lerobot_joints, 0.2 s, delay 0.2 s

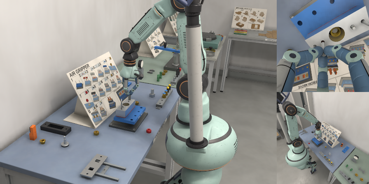R joints 8 -3 134 2 41 -39, 296 -41 142, 0 0 -100, 87 49 0, 3, tips 0 -8 146, 9 5 146, -8 5 146. Torso joints 272. Base. Camera -201 1256 768, 30 -86 -41, -94 -34 3
{"j1.pos": 7.9, "j2.pos": -3.4, "j3.pos": 133.9, "j4.pos": 2.1, "j5.pos": 41.5, "j6.pos": -38.9, "grip.pos": 2, "thumb_x.pos": 0.0, "thumb_y.pos": -8.0, "thumb_z.pos": 145.8, "index_x.pos": 8.8, "index_y.pos": 5.3, "index_z.pos": 145.7, "middle_x.pos": -8.3, "middle_y.pos": 4.7, "middle_z.pos": 146.0, "t1.pos": 272.3, "forward.pos": 0.0, "left.pos": 0.0, "turn_left.pos": 0.0}

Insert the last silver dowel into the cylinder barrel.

{"j1.pos": 9.1, "j2.pos": -2.7, "j3.pos": 134.4, "j4.pos": 4.1, "j5.pos": 40.4, "j6.pos": -41.6, "grip.pos": 0, "thumb_x.pos": 0.0, "thumb_y.pos": 1.5, "thumb_z.pos": 140.7, "index_x.pos": -4.1, "index_y.pos": -2.3, "index_z.pos": 137.7, "middle_x.pos": 4.6, "middle_y.pos": -1.5, "middle_z.pos": 138.0, "t1.pos": 272.3, "forward.pos": -0.1, "left.pos": 0.2, "turn_left.pos": 0.0}
